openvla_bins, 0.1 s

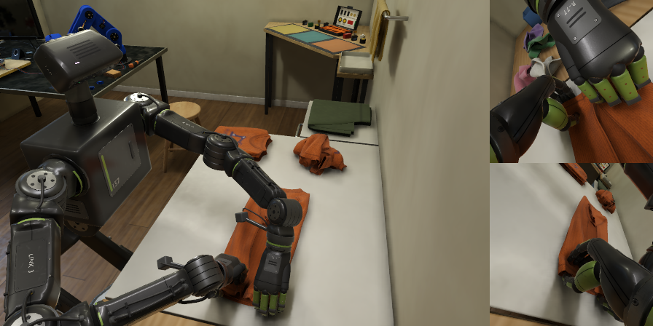R -55 312 900, 4 80 61, 34 -58 74, 28, tips 16 29 123, 21 71 125, 4 73 124, -12 70 121, -27 73 109. L 49 329 872, 3 81 59, 33 -56 76, 30, tips 15 -27 123, 21 -71 124, 4 -73 124, -13 -71 121, -27 -73 109. Base. Camera 776, -2 -83 -56

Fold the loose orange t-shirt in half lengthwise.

129 128 129 128 128 128 11 128 130 127 128 127 128 128 126 128 128 126 128 128 127 128 129 127 129 128 128 128 16 128 127 127 128 129 128 128 129 128 128 129 128 128 130 128 128 128 128
